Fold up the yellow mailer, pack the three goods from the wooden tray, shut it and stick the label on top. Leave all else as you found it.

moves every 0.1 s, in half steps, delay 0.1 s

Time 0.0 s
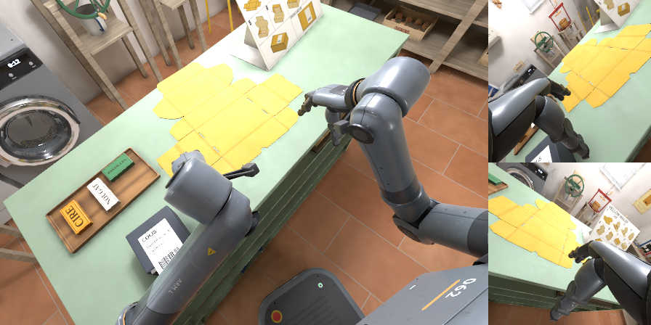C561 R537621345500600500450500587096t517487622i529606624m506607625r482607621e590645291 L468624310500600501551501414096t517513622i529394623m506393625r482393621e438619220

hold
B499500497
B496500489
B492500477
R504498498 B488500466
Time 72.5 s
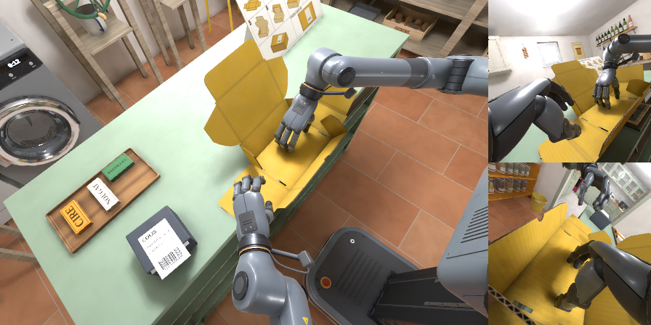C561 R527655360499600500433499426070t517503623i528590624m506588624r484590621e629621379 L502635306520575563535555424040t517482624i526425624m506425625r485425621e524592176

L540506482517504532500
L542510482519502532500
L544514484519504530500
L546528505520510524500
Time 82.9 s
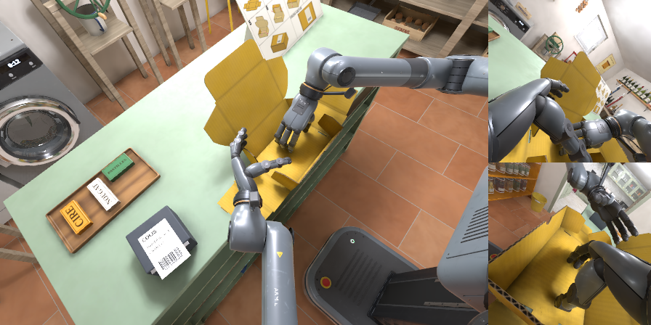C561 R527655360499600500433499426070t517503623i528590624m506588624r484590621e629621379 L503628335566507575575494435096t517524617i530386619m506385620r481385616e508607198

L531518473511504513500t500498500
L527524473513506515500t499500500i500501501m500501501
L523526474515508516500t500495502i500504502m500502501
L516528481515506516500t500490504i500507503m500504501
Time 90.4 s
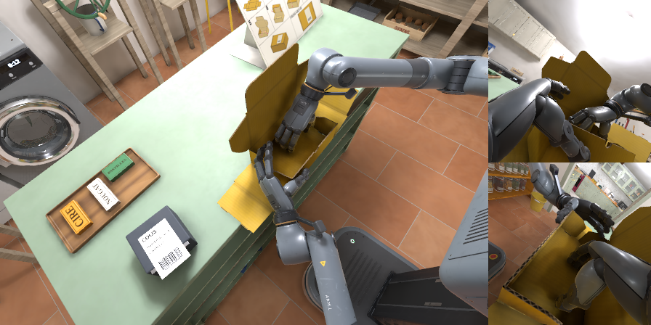C561 R527655360498600500432499426070t516503623i528590624m506588624r484590621e629621379 L517640332538506592580547464096t518518619i529391622m506390622r482393621e541636197

hold
hold
R508490501t501504501i500499501m500496501r501492500 L491524507
R514442499t502513501i500494501m500494501 Lt499500499
R512402505t502522499i499488500m500491499 L496522504t499502498i500496497m500496497r499493496
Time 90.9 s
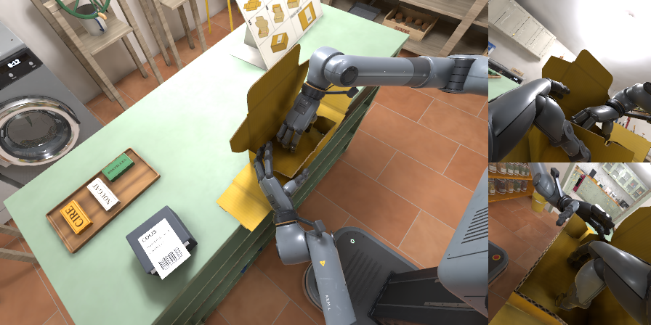C561 R529652359500600500432500426066t516506624i527590625m506587624r484586621e630620379 L516640332538506592581547464096t518518619i529391622m506389623r482392620e542636197

R515392508t502527496i499485499m500491498 Lt499503498r499493496
R517392514498500500500t499496499i500501499m500497500r500496500 Lm500497498
R520400524494500501500t499492501i500501500m500496501r501491500 L496518502495502489500t500501500i500498499r500496498
R537424548487498509500t499495501i500497500m500497501r501490500
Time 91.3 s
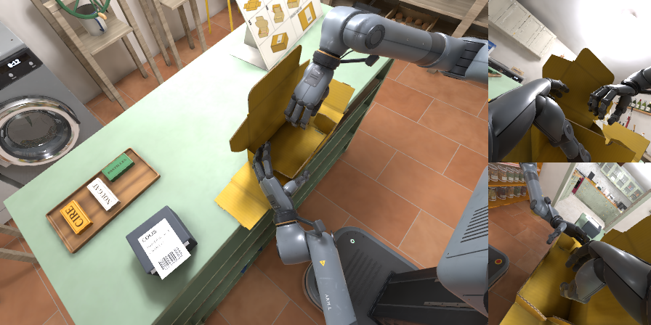C561 R533628361499600499432499426041t517522623i527580624m506579624r484580621e630613384 L516641332538506592581546463096t517521617i530387619m506385620r481384616e542636197

R555448570480498516500t500503500m500496500r500495500
R566464581474498519500t500504500m500495500r500497500 Lr500501500
R570472585472496519500t500503500i500495500 Lr500502501
R564482583472496521500t500506500m500499500 Lr500503501
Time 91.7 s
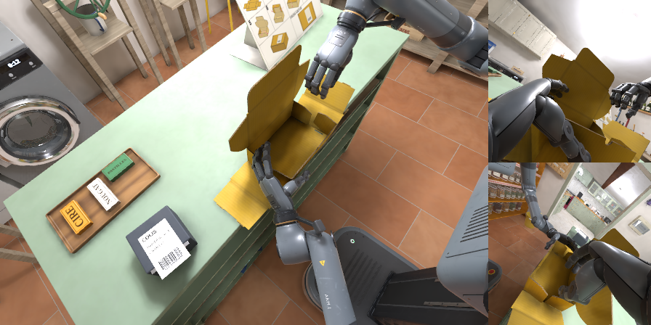C561 R546616375486598484435479427037t517521623i526575625m506573624r485572621e642611385 L517641332538506592581546463096t517521617i530386619m506385620r481382614e542636197

R557490576472498521500t501516496i499491498m500497499 Lr500504502
R541508554474500519500t499500500i500499500m500499500
R518514526485500511500t500495501 Lt500499500r500504502
Lr501505503
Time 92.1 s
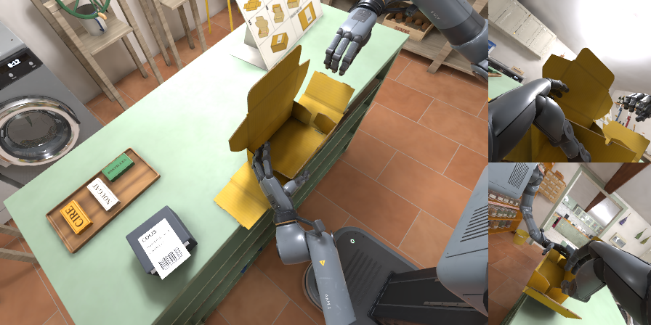C561 R557615388471590466441456432025t517529622i526569624m506571624r485572621e651615381 L516641332538506592581546463096t517521617i530386619m506385620r481382615e542636197

hold
R496502502500500500500t500499500 L496502502500500500500r501506503
L498502502
hold
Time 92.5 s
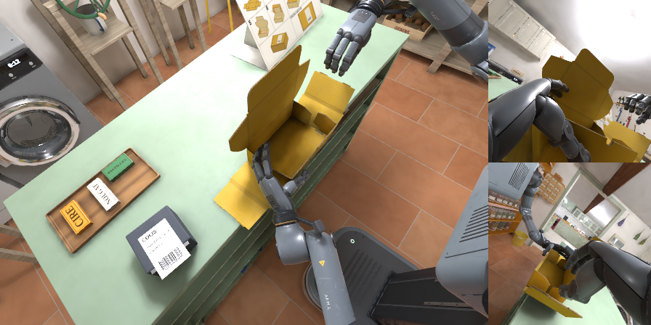C561 R557615388471589466442455432032t517523624i526571625m506571624r485572621e651616380 L516641332537507592580548464096t517521617i530386619m506385620r481386617e542636197

hold
hold
R508508505493500505500 L500512500497502490500
R515520512485500513500 L500520498493502485500r500501500
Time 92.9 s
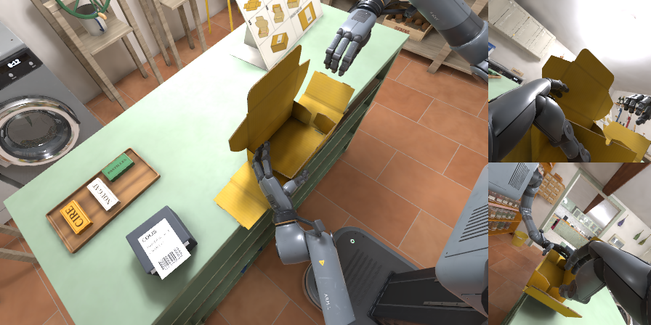C561 R557615388471589465442455432032t517523623i526571625m506571624r485572621e651616380 L516641332538506592581547464096t517520617i530386619m506385620r481387617e542636197

R516534518478500518500 L502520498493502487500
R512544519474502521500
R503546510472502523500
R492538497472500523500 Lr501506503
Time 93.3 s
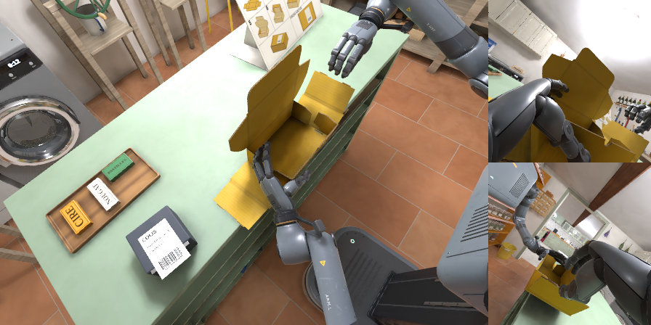C561 R560622391458576451450435443032t517523623i526571625m506571624r485572621e653622375 L517641332539506592581545463096t517520617i530386619m506385620r481383615e542636196

R476522476474500523500
R460506458476500520500 Lt500501500r501507503
R453488449485500511500
R453476449
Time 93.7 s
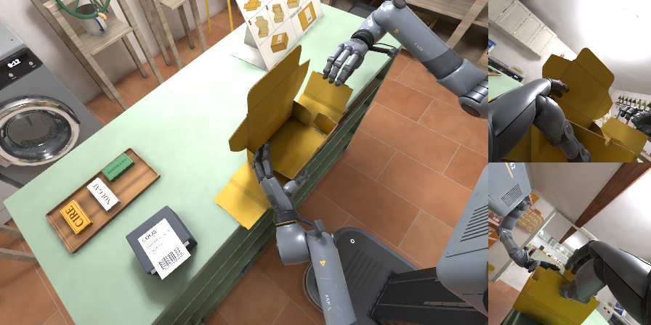C561 R554625384447558438462419456032t517522623i526571625m506571624r485572621e649631368 L517641332539506592581545463096t517521617i530386619m506385620r481383616e542636196

R455478451 Lr501507503
R456484453e490504499 Lr501508503
R460492456500500500500 Lt500499500
R462498460 Lr501508504
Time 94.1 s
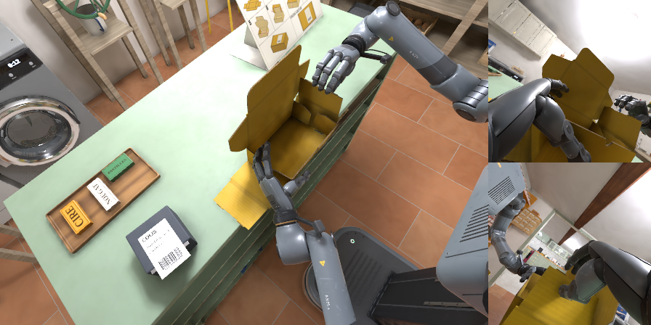C561 R545620373447558438462418457033t517522623i526571625m506571624r485572621e646633366 L517641332539506592581545463096t517522617i530386619m506385620r481384616e542636196

R464508462
R467520465 Lr501509504
R482528482 L498520500
R498532502
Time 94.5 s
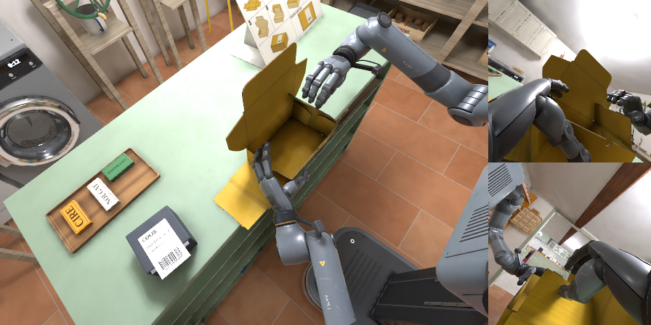C561 R538623365447558438462418457032t517523623i526571625m506571624r485572621e643635364 L516641332539506592581546463096t517521617i530386619m506385620r481384616e542636196

R514534521
R525534533 Lr501509503
R526538537t499496501
R521540530 Lr501509503
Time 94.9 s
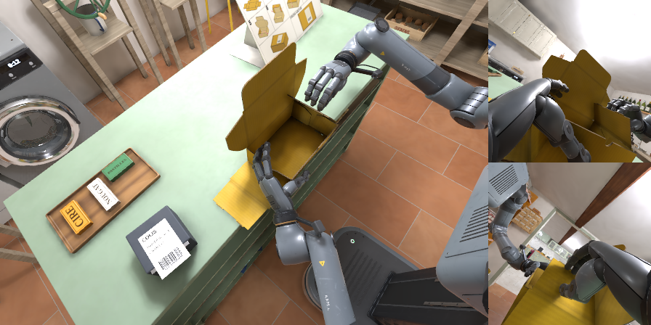C561 R542629370447557438462418457031t517524623i526571625m506571624r485572621e645636363 L516641332539506592581546463096t517521617i530386619m506385620r481385617e542636196

R510540517507500493500
R498540502516500485500t500501500
R490528495524498480500t500501500
R489516491528498477500
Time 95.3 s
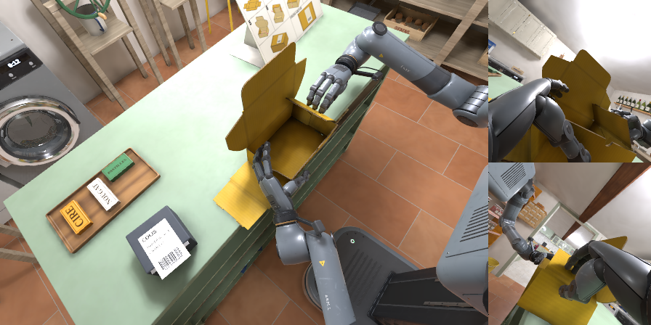C561 R545637372450565443457424451034t516522624i526571625m506573624r485572621e646636363 L516641332539506592581546463096t517521617i530386619m506385620r481385616e542636196

R491510491529500475500m500497501e511470531 Lr501509503
R491510491529500473500m500497501
R491512491531500473500m500497501
R491512493531500473500m500497500
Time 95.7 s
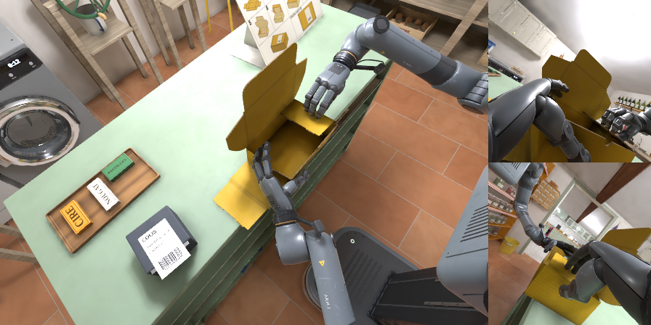C561 R543639371464584459445445437033t517523624i526571625m506572625r485572621e648630369 L516641332539506592581546463096t517521617i530386619m506385620r481385616e541636197

R491514493529500473500m500497500
R491514493529500473500
R492516495529500473500
R494516495531500473500
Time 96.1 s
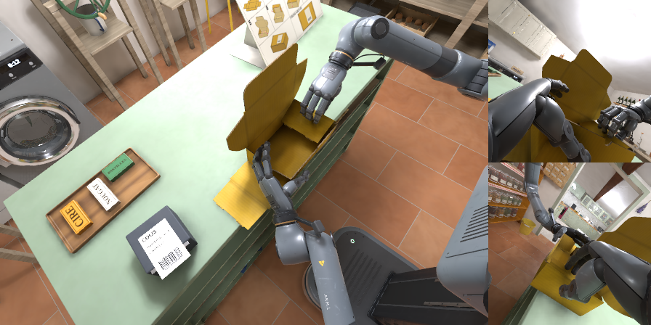C561 R542641370482596479437472427032t517523624i526571625m506571624r485572621e646624375 L516641332539506592581546463096t517521617i530386619m506385620r481385616e541636197

R494514495531500473500
R494512497526500477500
R496510500518500486500
hold
